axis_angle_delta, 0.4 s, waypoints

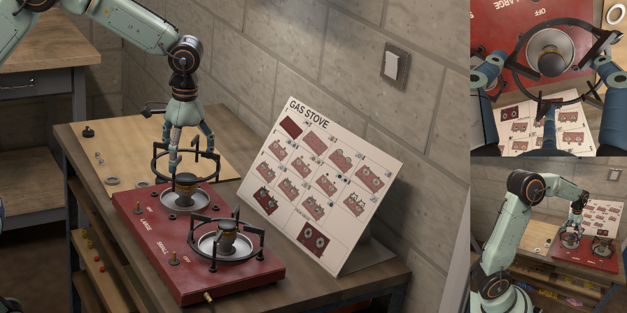R 462 -253 190, 1 0 -100, 68 73 1, 111, tips 0 -68 149, 53 32 150, -51 32 149. Base. Camera -149 -1677 988, 42 79 -46, 90 -44 7

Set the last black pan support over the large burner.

position: -0.4 -1.4 -4.6; rotation: -0.89 -0.31 -0.34 0.3; gripper: 9.6; thumb: 0.0 2.5 0.2; index: -1.0 -2.0 0.0; middle: 0.9 -1.6 0.0
base: 0.0 0.0 0.0
